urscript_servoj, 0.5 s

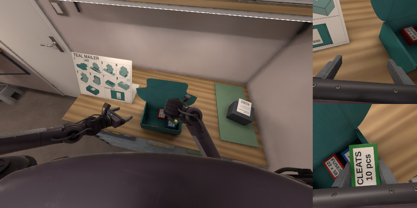R joints -1 8 -27 120 -42 -111 105, 400 -102 123, 30 -24 -93, -62 -78 0, 53. L joints 48 83 -103 125 11 -18 62, 419 215 95, 66 -40 -64, -53 -85 -2, 95. Torso joints 875. Base. Head 3 58. Camera 123 5 692, 53 2 -85, 4 -100 0
servoj([-0.0145, 0.1403, -0.4749, 2.0857, -0.7245, -1.9352, 1.8357]) # right
rq_move(132) # right
servoj([0.8450, 1.4434, -1.7966, 2.1753, 0.1863, -0.3166, 1.0748]) # left
rq_move(34) # left
set_torso([0.875])
set_base([0.000, 0.000, 0.0000])
set_head([0.0440, 1.0115])

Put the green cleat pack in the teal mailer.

servoj([0.1394, 0.0421, -0.6787, 1.8961, -0.8278, -1.8433, 1.7685]) # right
rq_move(155) # right
servoj([0.8449, 1.4436, -1.7966, 2.1770, 0.1865, -0.3177, 1.0741]) # left
set_base([0.000, 0.000, 0.0001])
